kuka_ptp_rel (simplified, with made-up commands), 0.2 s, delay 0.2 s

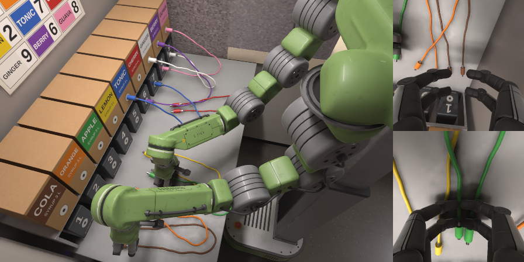R joints -47 29 14 57 132 123 99, 462 176 862, 8 -6 -100, 9 99 -5, 1, tips 18 -6 131, 18 10 131, -18 10 130, -18 -9 130. L joints 31 -15 76 58 126 145 14, 467 415 1001, 15 3 -99, -20 98 0, 24, tips 18 20 131, 18 -20 131, -18 -20 131, -18 20 131. Torso joints 757. Base. Camera 221 503 1721, 19 -53 -83, -96 -27 -4

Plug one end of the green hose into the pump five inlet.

R: PTP_REL {A1 0.17, A2 -1.69, A3 4.61, A4 1.85, A5 -4.83, A6 7.62, A7 -5.38}
R: GRIP(0.0)
L: PTP_REL {A1 0.02, A2 -0.16, A3 0.12, A4 0.10, A5 -0.03, A6 0.06, A7 -0.06}
L: GRIP(24.0)
